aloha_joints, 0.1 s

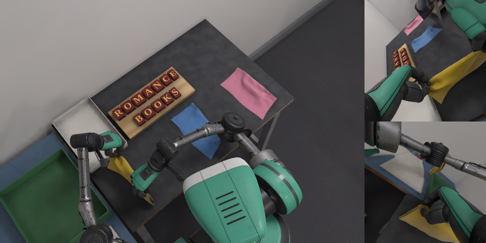R joints 98 12 -58 107 86 -74 1, 410 158 124, -1 17 -99, 1 99 17, 0, tips 16 44 122, 23 55 126, 6 53 124, -10 43 56, -22 42 51. L joints 119 39 -76 73 113 -94 -50, 603 160 127, -1 18 -98, 1 98 18, 0, tips 17 -45 122, 25 -56 126, 6 -58 123, -10 -43 56, -22 -42 51. Torso joints 88. Base. Camera -12 260 1520, 36 -25 -90, -64 -77 -4
[2.082, 0.675, -1.326, 1.275, 1.973, -1.649, -0.877, 0.00, 0.017, -0.045, 0.122, 0.025, -0.056, 0.126, 0.006, -0.058, 0.123, -0.010, -0.043, 0.056, -0.022, -0.042, 0.051, 1.710, 0.218, -1.012, 1.873, 1.503, -1.298, 0.011, 0.00, 0.016, 0.044, 0.122, 0.023, 0.055, 0.126, 0.006, 0.053, 0.124, -0.010, 0.043, 0.056, -0.022, 0.042, 0.051, 0.088, 0.000, 0.000, 0.000]

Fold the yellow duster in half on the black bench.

[2.082, 0.676, -1.326, 1.275, 1.974, -1.649, -0.877, 0.00, 0.018, -0.057, 0.117, 0.022, -0.045, 0.121, 0.006, -0.056, 0.121, -0.010, -0.043, 0.056, -0.021, -0.042, 0.051, 1.710, 0.218, -1.012, 1.872, 1.503, -1.298, 0.011, 0.00, 0.017, 0.056, 0.117, 0.021, 0.043, 0.121, 0.006, 0.045, 0.120, -0.010, 0.042, 0.056, -0.021, 0.041, 0.051, 0.088, 0.000, 0.000, 0.000]
